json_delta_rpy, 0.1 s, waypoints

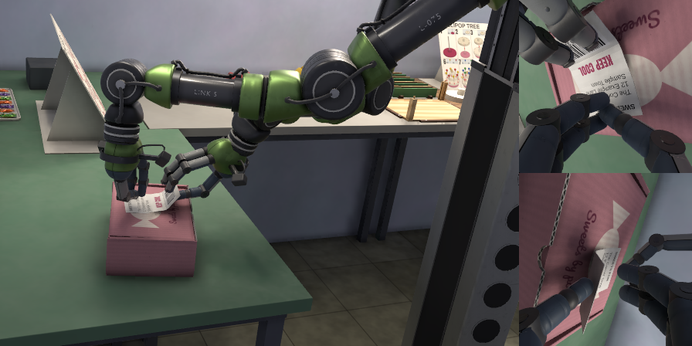R 575 50 116, 81 11 -57, 48 42 77, 23, tips 0 -20 145, 12 20 147, -12 20 146. L 651 59 109, -21 -48 -85, 31 79 -52, 0, tips 0 3 144, 12 -5 146, -12 -4 147. Base. Camera 662 1207 650, -19 -90 -38, -98 16 13

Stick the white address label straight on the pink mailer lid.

{"right": {"position": {"x": 0.3, "y": -0.3, "z": -0.6}, "rotation": {"roll": -0.1, "pitch": 0.0, "yaw": 0.0}, "thumb": {"thumb_x": 0.0, "thumb_y": -1.5, "thumb_z": 1.0}, "index": {"index_x": 0.0, "index_y": 0.4, "index_z": 0.1}, "middle": {"middle_x": 0.0, "middle_y": 0.1, "middle_z": 0.0}}, "left": {"position": {"x": -25.0, "y": 51.5, "z": 0.8}, "rotation": {"roll": -0.7, "pitch": -0.7, "yaw": 0.0}, "thumb": {"thumb_x": 0.0, "thumb_y": 0.6, "thumb_z": 0.7}, "index": {"index_x": 0.0, "index_y": 1.1, "index_z": -0.8}, "middle": {"middle_x": 0.0, "middle_y": 1.2, "middle_z": 0.0}}, "base": {"forward": 0.6, "left": -0.4, "turn_left": 0.0}}
